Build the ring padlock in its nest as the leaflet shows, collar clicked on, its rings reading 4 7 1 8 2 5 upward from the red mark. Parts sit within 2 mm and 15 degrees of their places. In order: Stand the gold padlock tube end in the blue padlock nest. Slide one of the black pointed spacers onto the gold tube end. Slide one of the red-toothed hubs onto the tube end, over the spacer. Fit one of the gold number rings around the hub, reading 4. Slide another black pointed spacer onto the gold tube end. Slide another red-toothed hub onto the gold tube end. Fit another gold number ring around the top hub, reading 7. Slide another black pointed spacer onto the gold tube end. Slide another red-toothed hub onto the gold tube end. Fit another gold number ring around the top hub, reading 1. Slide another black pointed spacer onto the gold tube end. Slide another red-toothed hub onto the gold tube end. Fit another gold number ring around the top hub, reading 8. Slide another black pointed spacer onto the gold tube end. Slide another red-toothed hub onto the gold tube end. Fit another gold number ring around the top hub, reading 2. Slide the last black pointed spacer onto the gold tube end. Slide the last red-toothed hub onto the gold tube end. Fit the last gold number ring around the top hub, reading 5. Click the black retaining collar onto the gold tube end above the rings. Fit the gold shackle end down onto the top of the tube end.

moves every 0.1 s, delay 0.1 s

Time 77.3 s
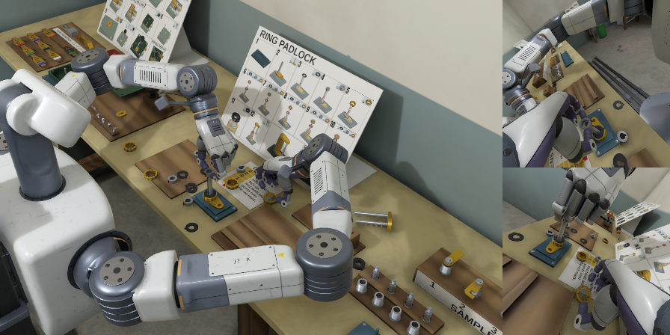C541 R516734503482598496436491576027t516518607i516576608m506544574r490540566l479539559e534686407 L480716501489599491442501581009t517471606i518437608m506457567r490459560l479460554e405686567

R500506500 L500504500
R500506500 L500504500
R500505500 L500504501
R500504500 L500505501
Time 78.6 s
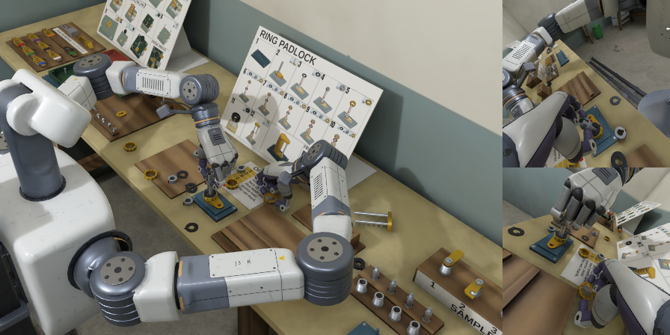C541 R516737502482598497436491576019t517523606i517571608m506544574r490540566l479539559e534687407 L480723501489599492445501584009t517471606i518437608m506457568r490459560l479460554e405690567

Rt499498500i500498500 L500517500e498506501
Ri500499499 L500515500e500506500
Rt500502499i500497498m500500497r500500498l500500498 L500512500t500499500i500503499e500506500
Rt501505499i501496498r500500497l501500497e500498501 Li500501500e501502501
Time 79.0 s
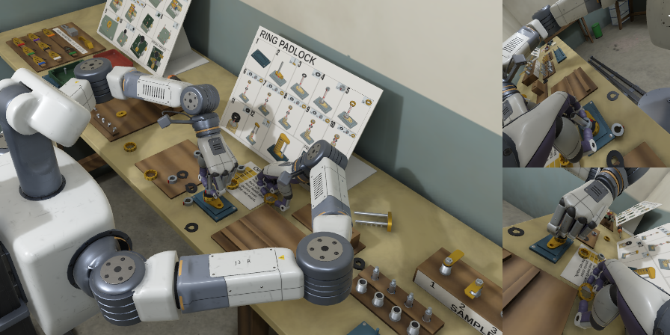C541 R516737502482598497436491576019t516522606i517568607m506544574r490540565l478539559e534687407 L480730501489599492445501584010t517471606i518437608m506456568r490459560l479460554e405693567

Rm500500497 Lt500501500i500499500
Rt501506499i501494499m500500497r500500497l501501497 Lt500504501i500497500
Rt500505499m500500497r500500497 Lt499506500i499495499
Rt499502499i500496499m500500497l500500498 L500500500t499506500i499493499m500501503r500500502l500500502
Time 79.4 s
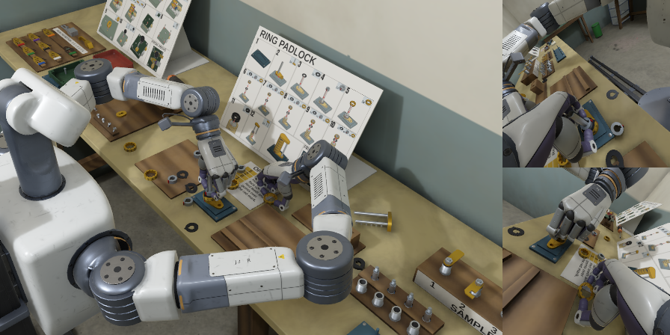C541 R516737502482598497436491576017t517524606i517568608m506544569r490540561l479540555e534687407 L480730501489599492445501584015t517475607i517434608m506456568r490459560l479460554e404693567

Rt499501499m500500497r500501497l500500498 Lt500502499m500501505r500502503l500500503
Rr500501498l500501498 Li500498500r500502503
Rl500501499 Lm500500503r500501503
Lm500500502l500500502
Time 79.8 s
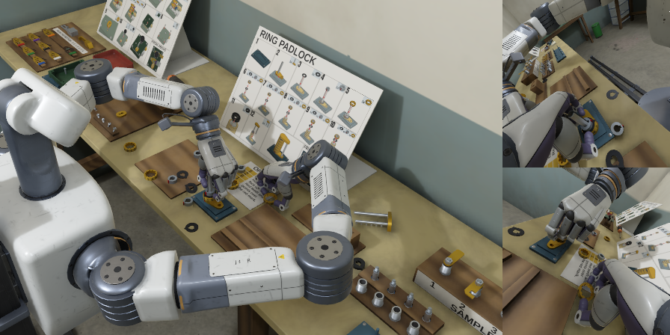C541 R516737502482598497436491576017t517524606i517568608m506544566r490541559l479541553e534687407 L480730501489599492445501584019t517477606i517429608m506457573r491460564l479460557e404693567

L500498500r500500502
L500489500
L500478500r500500502l500501501
L500466500
R500499500 L500460501t500502500i500497500
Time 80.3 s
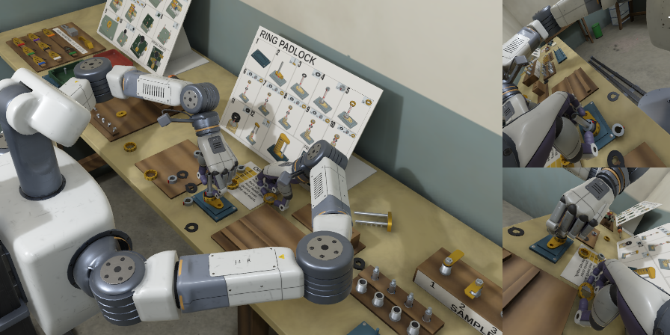C541 R516737502482598497436491576017t517524606i517568608m506544566r490541559l479541553e534687407 L480726501489599492445501584019t517477606i517430608m506457574r491460565l479460559e405692567

R499492500 L497461504500497500500e498479499
R498484500 L494469508500493500500e489482502
R493478500500503499500 L490484512500485501500e477487506
R488477500499507499500 L487497515499479501500e468492508
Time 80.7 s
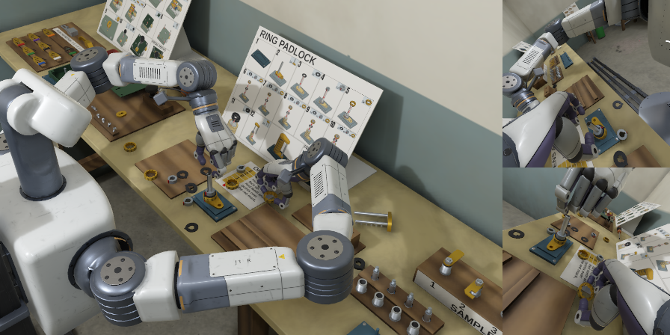C541 R515735502482598497436491576017t517524606i517568608m506544566r490541559l479541553e534686407 L479712502490599492442501581022t517479606i517427608m506457574r491460566l479461559e403685567

R483479499499514499500 L483507521499471501500
R478480499498522499500e496474481 L480510525500467500500
R471477498498529499500e492461479 L478512527500464500500
R463473498498533499500t500502500i501495499 L477512526500464500500
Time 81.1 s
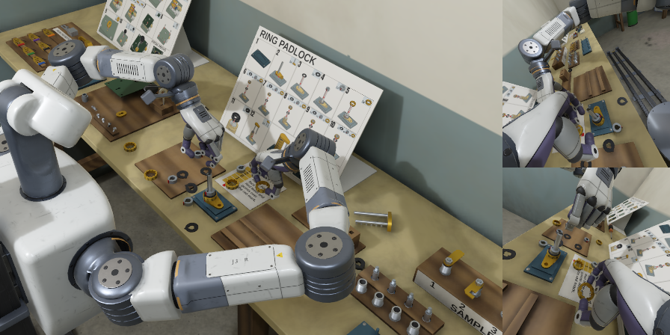C541 R510727502483599498451493587017t517524606i517568608m506544566r490541559l479541553e533678402 L473713510492599487417500556022t517479606i517427608m506457574r491460566l479461559e388682570

R460471497498535500500t500503499i501495498m500500499r499501499 L480512522499467501500
R459471498497535500500t500504499i501494498m500501498l500500499 L485510517499471501500
R463474498497534501500i501493497m500501498r500501498l500501498 L490509513500475501500
R469479498497533501500t500505498m500501498r500501498e463438508 L493508510500478500500
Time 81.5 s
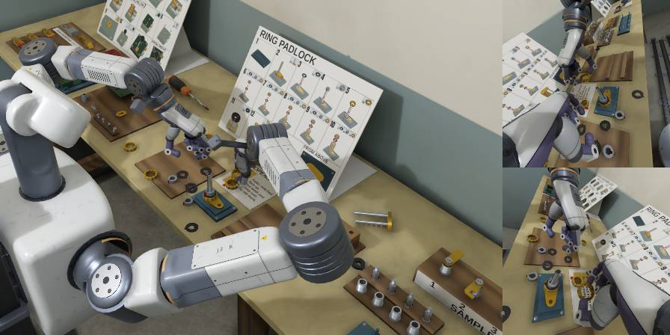C541 R493714501485599503499497600017t517524607i517568608m506545565r490542558l478541553e523651398 L465718519499599484400500510022t517479606i517427608m506457574r491460566l479461559e370682571

R474484498498530501500 L492513510500483500500
R480489499498524501500m500500499r500501499 L490522511
R484501500499516501500 L491529511
R486514500 L495528507
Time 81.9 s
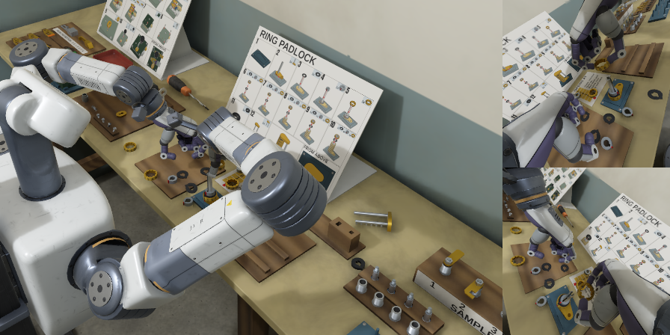C541 R483709501486599506535499594017t518524607i517568608m506545563r490543556l478542551e511635402 L461724523502599484400500491022t517479606i517427608m506457574r491460566l479461559e364685571

R489524500t499502499i501494498e494495516 L499519503
R494527499t499501499i501496498m500500501r500500501 L500510500
R499526500m500499502r500499502l501499501
R500525500m500499503l501499502
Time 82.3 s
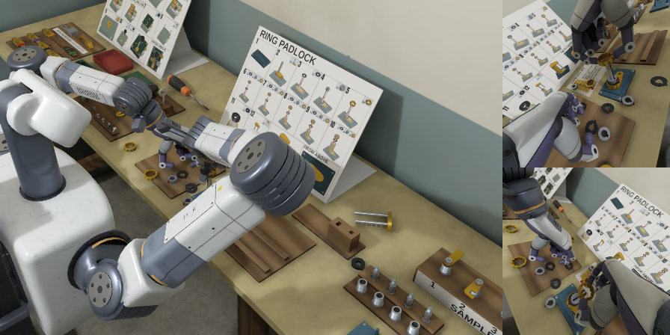C541 R480717501486599506538500592017t517524607i517568608m506545564r490543557l478542551e510635408 L461731524502599484400500491022t517479606i517427608m506457574r491460566l479461559e363687571

R500522500r500499502
R500519500
R500512500e502503507
Re499500504
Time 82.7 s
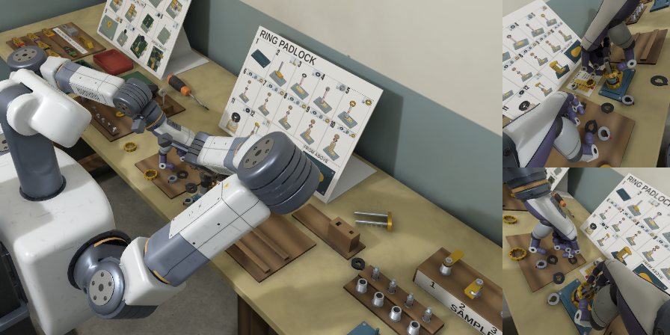C541 R480726501485599506538500592017t517524606i517568608m506544566r490542559l479541553e513638412 L461731524502599484400500491022t517479606i517427608m506457574r491460566l479461559e363687571

hold
hold
R500501500 L500501500
R500503500501498499500 L500503500
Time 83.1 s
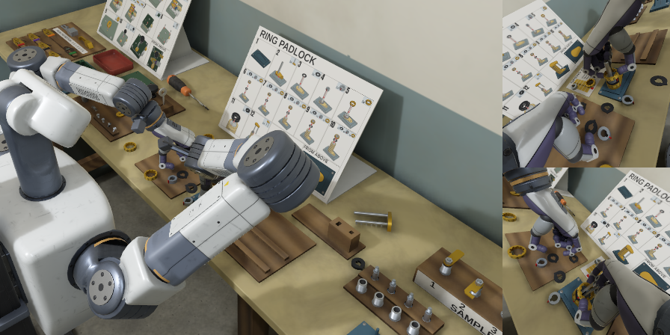C541 R480727501485599506538500592017t517524606i517568608m506544566r490542559l479541553e512637412 L461731524502599484400500491022t517479606i517427608m506457574r491460566l479461559e363687571

R500504500 L500505500
R501504500501498499500 L500506500
R501504500 L500506500
R500503500 L499506500e500497499
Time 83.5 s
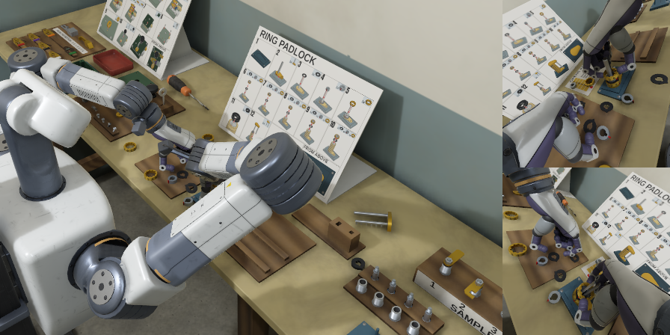C541 R480728501487599507536498593017t517524606i517568608m506544566r490542559l479541553e514639412 L461733524501599484400500491022t517479606i517427608m506457574r491460566l479461559e363688571

R500503500 L499505500e500497499
R500503500 L500505500e500499500
R500504500 L500505500e500502500
R500504500 L500505500e501503500
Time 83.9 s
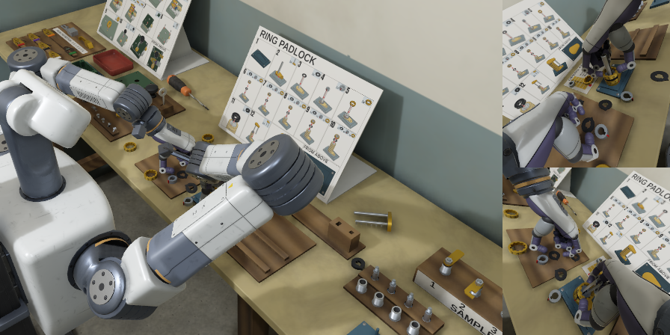C541 R480729501487599507536498593017t517524606i517568608m506544566r490542559l479541553e514640413 L460735524502599484400500491022t517479606i517427608m506457574r491460566l479461559e363688571

hold
R500501500 L500501500
hold
hold
hold
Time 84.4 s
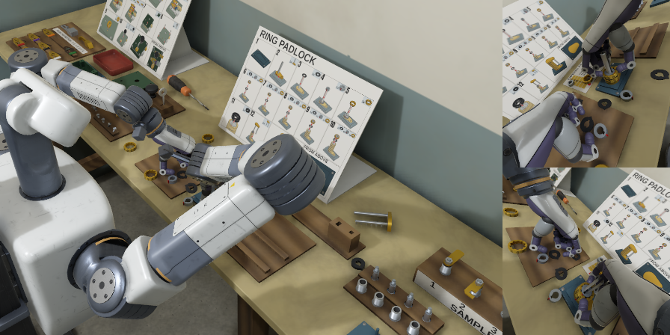C541 R480730501487599507536498593017t517524606i517568608m506544566r490542559l479541553e515640413 L460736524502599484400500491022t517479606i517427608m506457574r491460566l479461559e363688571

L500501500
L500502500
hold
hold
Li499500500
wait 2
Rt500501500i500498500 Lt500495500i500505500
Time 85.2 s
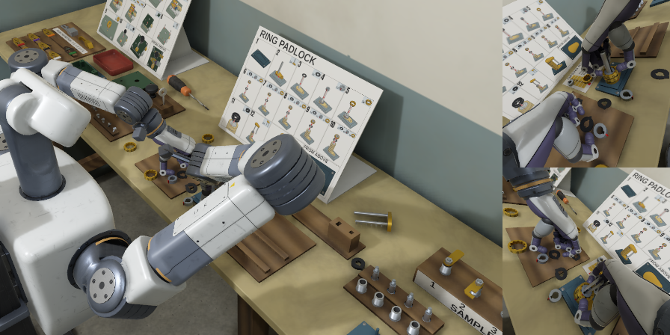C541 R480730501487599507536498593017t517524606i517568608m506544566r490542559l479541553e515640413 L460737524502599484400500491022t517479606i516427607m506457574r491460566l479461559e363689571

Rt499500500i500499500 L500501500
Rt500498500i500502500
Rt500495501i500504500 Li500505500
Rt498493500i499507499m500500502r500500502l500499501
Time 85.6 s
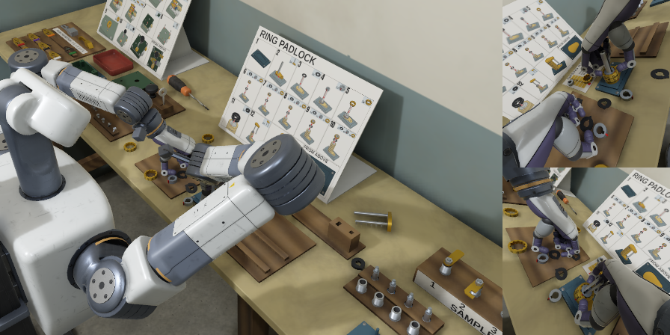C541 R480730501487599507536498593020t517522607i517570608m506544566r490542559l479541553e515640413 L460737524502599484400500491015t517474606i517432608m506457574r491460566l479461559e363689571

Rt499496500m500500505r500498503l500499504 Lt500498500i500505500
Rm500500506r500498504l500499504 Lt500501500i500501500
Rm500500505l500499504 Lt500499500i500503499m500500499r500499498l500500499
Rm500500503r500500502 Lt500497499m500500497r500500497l501500497
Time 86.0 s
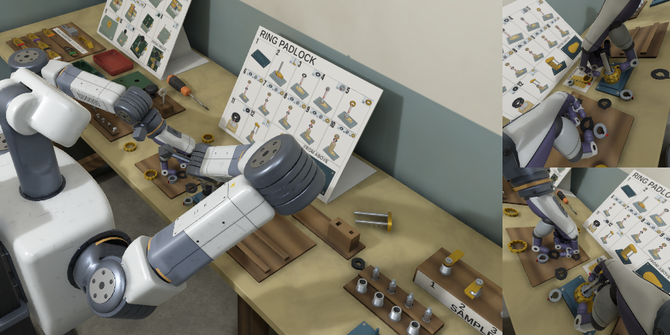C541 R480730501487599507536498593027t516518607i516576607m506544572r490540563l478539557e515640413 L461737524502599484400500491014t517475606i517434608m506457574r491460566l478461559e363689571

Rr500500502 Li501504498
Ri500499500m500500501l501500501 Lt500496499i501505498m500500497r500500497
Rr500500502 Lm500500497r500500497l500500498
R500494500 Lt500497499m500500497l500500498
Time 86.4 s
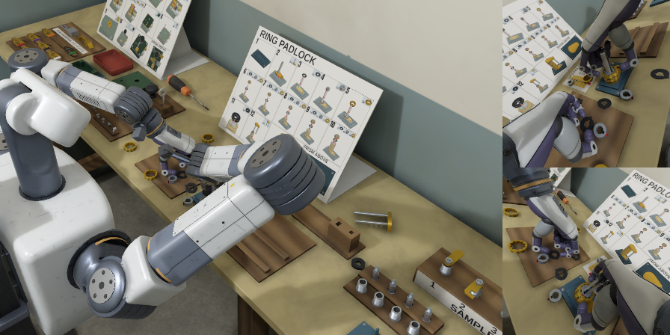C541 R480730501487599507536498593027t516518607i516576607m506544574r490540565l479539559e515640413 L460737524502599484400500491013t517474606i517434608m506457570r491460563l479461556e363689571

R500484500 Lm500500497r499500497l500500498
R500472500
R500464500 Lm500500497r500499498l500499498
R506460496t500502499i500499500
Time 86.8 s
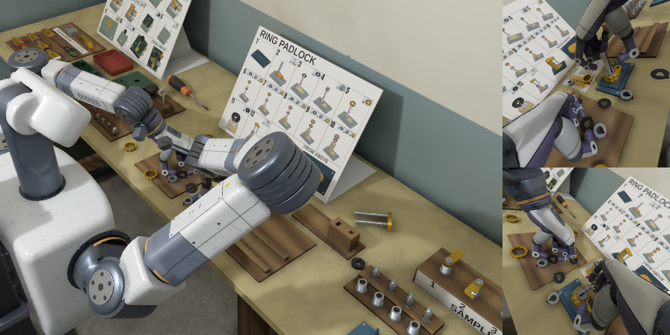C541 R480723501487599507536498593027t516518607i516575607m506544574r490540566l479539559e512637411 L460737524501599484400500491013t517474606i517434608m506457567r490460560l479461554e363689571

R516460489500498500500t500504499i500497499m500500498r500501498l500500499
R529468480500496500500t500501500i500499500m500500501r500501500l500500501 Lm500499499r499499499l500499499
R540484470499494501500t500503500i500497500m500500499r500501499l500500499e523534446
R547497465498494501500t500499500i500500501m500500501r500500501l500500501e526546445
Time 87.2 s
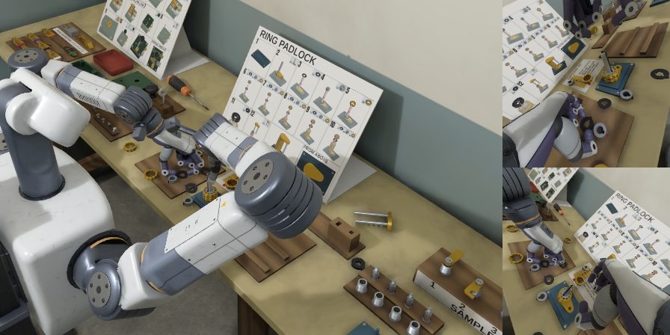C541 R487709495487599507533498594023t516520606i517573607m506544574r490540565l479539559e512635397 L460737524502599484400500491014t517474607i517434608m506456565r490459558l478459552e363689571

R548502465499494501500t500502500i500497500m500500499r500500499l500500499e520546448 Lr500499499
R543501469499494500500t500499500i500499500m500500501r500500501l500500501 L500497500
R536501474499493500500t500502499i500497499m500500499r500500499l500500499 L500490500
R529501479t501500500i500499500m500500501r500500501l500500501 L501479499
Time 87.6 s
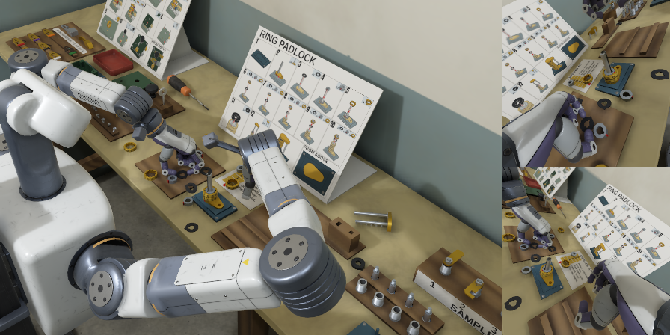C541 R506709481485599504524499597021t516521606i517571607m506544574r490540565l479539559e520655373 L460735524501599484400500491014t517474607i517434608m506456564r490458557l478459552e363688571

R522503484499497499500t501503500i501497500m500500499r500500499l500500499 L503468497
R514503490t501501501i500501501m500500501r500500501l500500501 L506463493501501501500
R506502495 L510463488501503501500
R502501499500500500500 L512471487501509501500e521482500
